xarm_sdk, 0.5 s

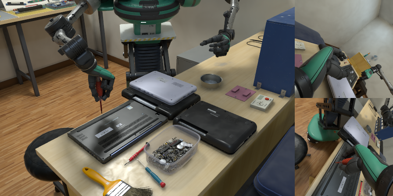R 528 -229 96, 16 -7 -98, -66 74 -16, 10, tips 16 33 124, 23 59 126, 6 56 125, -10 43 56, -22 42 51. L 363 211 207, 37 -93 -2, -93 -36 -3, 42, tips 15 -18 124, 23 -75 126, 6 -75 125, -10 -40 66, -21 -39 60. Base. Camera 1373 -137 584, -85 8 -51, 11 99 -2
right.set_servo_cartesian([527.5, -229.3, 95.7, -170.5, 4.3, -137.6])
right.set_gripper_position(86)
right.move_thumb(15.6, 32.6, 124.4)
right.move_index(23.3, 58.6, 125.8)
right.move_middle(5.8, 55.9, 125.0)
right.move_ring(-9.8, 43.5, 55.8)
right.move_little(-21.6, 42.3, 50.5)
left.set_servo_cartesian([363.3, 211.1, 206.8, -123.5, -87.8, -125.0])
left.set_gripper_position(370)
left.move_thumb(14.5, -18.1, 124.5)
left.move_index(23.2, -74.8, 125.6)
left.move_middle(5.9, -74.9, 125.4)
left.move_ring(-10.2, -40.4, 66.1)
left.move_little(-21.4, -38.8, 59.6)
base.move(0.0, 0.0, 0.0)

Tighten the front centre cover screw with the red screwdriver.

right.set_servo_cartesian([527.3, -230.2, 94.6, -170.7, 3.9, -115.8])
right.set_gripper_position(5)
right.move_thumb(16.6, 48.6, 119.4)
right.move_index(21.8, 49.0, 122.1)
right.move_middle(5.9, 53.1, 123.8)
right.move_ring(-9.9, 43.6, 55.7)
right.move_little(-21.2, 42.4, 50.5)
left.set_servo_cartesian([363.2, 211.3, 206.7, -123.2, -87.8, -125.4])
left.set_gripper_position(372)
left.move_thumb(14.6, -18.2, 124.5)
left.move_index(23.2, -74.9, 125.5)
left.move_middle(5.9, -75.0, 125.4)
left.move_ring(-10.2, -40.5, 65.6)
left.move_little(-21.1, -38.8, 59.6)
